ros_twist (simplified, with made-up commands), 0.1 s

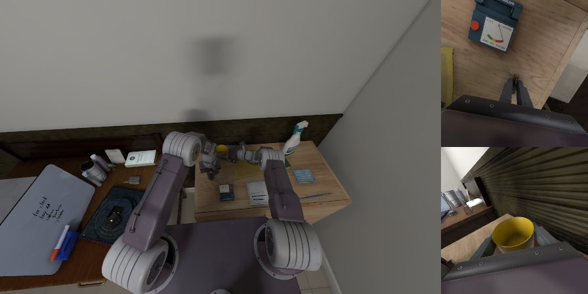R 633 -56 37, 51 80 -32, 84 -54 0, 82. L 461 11 15, 0 0 -100, -14 99 0, 13. Camera 21 -8 802, 65 -5 -76, -9 -100 0

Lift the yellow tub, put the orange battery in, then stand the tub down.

right_twist: {linear: {x: -0.010, y: 0.006, z: 0.100}, angular: {x: 0.01, y: 0.01, z: 0.04}}
right_gripper: {position: 0.078}
left_twist: {linear: {x: 0.002, y: -0.002, z: 0.132}, angular: {x: 0.01, y: 0.02, z: -0.13}}
left_gripper: {position: 0.000}
